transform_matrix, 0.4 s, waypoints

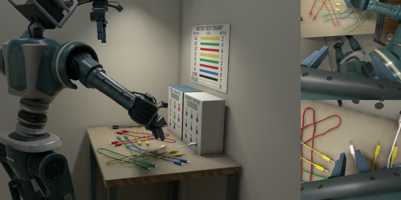R 431 -320 60, 47 -3 -88, -8 -100 -1, 26. L 257 -132 507, -8 -12 -99, -76 -63 14, 110. Base. Camera -770 -1243 520, 76 62 -19, 63 -77 1
right matrix: 0.877 -0.079 0.473 0.431 -0.074 -0.997 -0.029 -0.320 0.474 -0.010 -0.880 0.060; gripper: 0.026
left matrix: 0.645 -0.761 -0.076 0.257 -0.763 -0.634 -0.123 -0.132 0.045 0.137 -0.989 0.507; gripper: 0.110
base: 0.000 0.000 0.000

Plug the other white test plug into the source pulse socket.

right matrix: 0.877 -0.037 0.478 0.442 -0.034 -0.999 -0.015 -0.326 0.479 -0.004 -0.878 0.014
